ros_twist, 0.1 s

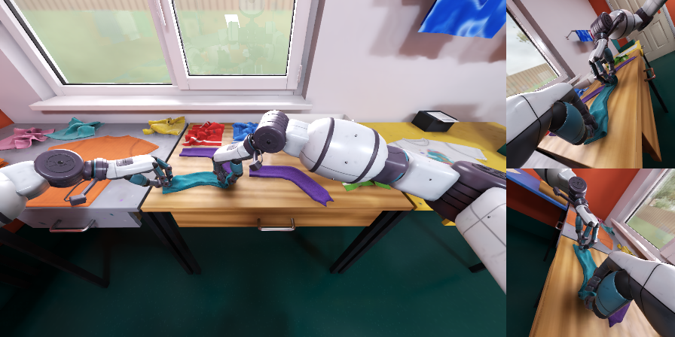R 679 89 800, 4 10 -99, 39 92 11, 2, tips 22 47 151, 30 70 154, 6 69 153. L 679 312 783, 25 -34 -91, -51 75 -42, 0, tips 18 -52 152, 30 -60 154, 6 -64 153. Base. Head 0 42. Camera 264 0 1224, 74 0 -67, 0 -100 0

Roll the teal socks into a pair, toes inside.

right_twist: {linear: {x: 0.004, y: 0.014, z: 0.015}, angular: {x: -0.56, y: 0.22, z: 0.00}}
right_gripper: {position: 0.000}
right_thumb: {thumb_x: 0.000, thumb_y: 0.000, thumb_z: 0.000}
right_index: {index_x: 0.000, index_y: 0.000, index_z: 0.000}
right_middle: {middle_x: 0.000, middle_y: 0.000, middle_z: 0.000}
left_twist: {linear: {x: 0.000, y: 0.000, z: 0.000}, angular: {x: 0.00, y: 0.00, z: 0.00}}
left_gripper: {position: 0.000}
left_thumb: {thumb_x: 0.000, thumb_y: 0.000, thumb_z: 0.000}
left_index: {index_x: 0.000, index_y: 0.000, index_z: 0.000}
left_middle: {middle_x: 0.000, middle_y: 0.000, middle_z: 0.000}
cmd_vel: {linear: {x: 0.000, y: 0.000}, angular: {z: 0.00}}
head: {pan: 0.00, tilt: 0.00}
